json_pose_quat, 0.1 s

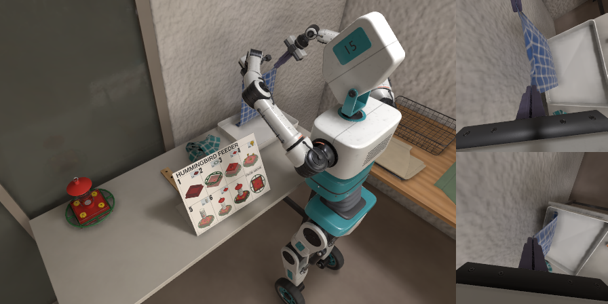R 671 -260 342, 53 29 -80, -84 2 -54, 2. L 674 -24 328, 51 -30 -81, -84 1 -54, 2. Base. Camera -314 923 1120, 55 -46 -69, -64 -77 0
{"right": {"position": [0.671, -0.260, 0.342], "rotation": [0.299, -0.693, 0.648, -0.100], "gripper": 0.002}, "left": {"position": [0.674, -0.024, 0.328], "rotation": [0.093, -0.637, 0.705, -0.298], "gripper": 0.002}, "base": [0.000, 0.000, 0.000]}

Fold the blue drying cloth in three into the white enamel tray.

{"right": {"position": [0.683, -0.260, 0.354], "rotation": [0.308, -0.692, 0.644, -0.109], "gripper": 0.000}, "left": {"position": [0.686, -0.024, 0.340], "rotation": [0.106, -0.632, 0.703, -0.309], "gripper": 0.000}}
